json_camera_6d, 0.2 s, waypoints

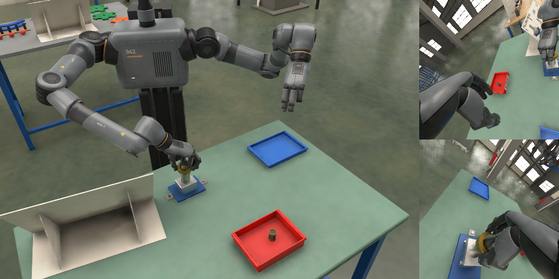R -91 97 1236, 3 79 62, 99 -12 10, 45, tips 17 15 124, 26 77 125, 6 76 125, -13 42 57. L 265 -122 1138, 4 79 61, 28 -60 75, 44, tips 17 -16 124, 26 -77 125, 6 -77 124, -13 -40 67. Base. Camera 960, -3 -78 -62
{"right": {"position": [-0.091, 0.097, 1.236], "rotation": [-0.146, -0.607, 0.781, 0.989, -0.115, 0.096], "gripper": 0.045, "thumb": [0.017, 0.015, 0.124], "index": [0.026, 0.077, 0.125], "middle": [0.006, 0.076, 0.125], "ring": [-0.013, 0.042, 0.057]}, "left": {"position": [0.265, -0.122, 1.138], "rotation": [-0.958, -0.143, 0.247, 0.283, -0.596, 0.752], "gripper": 0.044, "thumb": [0.017, -0.016, 0.124], "index": [0.026, -0.077, 0.125], "middle": [0.006, -0.077, 0.124], "ring": [-0.013, -0.040, 0.067]}, "base": [0.000, 0.000, 0.000]}

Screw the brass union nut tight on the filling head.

{"right": {"position": [-0.091, 0.098, 1.237], "rotation": [-0.185, -0.603, 0.776, 0.982, -0.136, 0.129], "gripper": 0.032, "thumb": [0.016, 0.015, 0.124], "index": [0.026, 0.077, 0.125], "middle": [0.006, 0.076, 0.125], "ring": [-0.013, 0.041, 0.058]}, "left": {"position": [0.265, -0.122, 1.137], "rotation": [-0.958, -0.143, 0.247, 0.283, -0.596, 0.751], "gripper": 0.044, "thumb": [0.017, -0.016, 0.123], "index": [0.026, -0.076, 0.125], "middle": [0.006, -0.077, 0.124], "ring": [-0.013, -0.040, 0.066]}, "base": [0.000, 0.000, 0.000]}
